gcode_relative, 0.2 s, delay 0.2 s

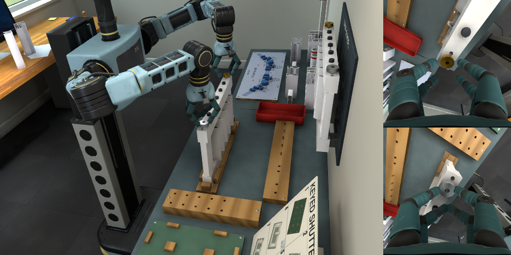R 435 -186 253, -4 8 -100, -88 -48 0, 22, tips 18 -19 130, 19 19 131, -19 5 125, -19 -5 125. L 431 156 254, -5 8 -100, -86 -50 0, 36, tips 18 26 131, 19 -26 131, -19 -26 131, -19 26 131. Base. Camera 733 -1052 834, -30 77 -56, 95 30 -10

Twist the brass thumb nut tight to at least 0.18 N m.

T1 G91 G1 X2.3 Y0.7 Z-1.0 A-0.4 B-0.1 C-5.3 S6.6
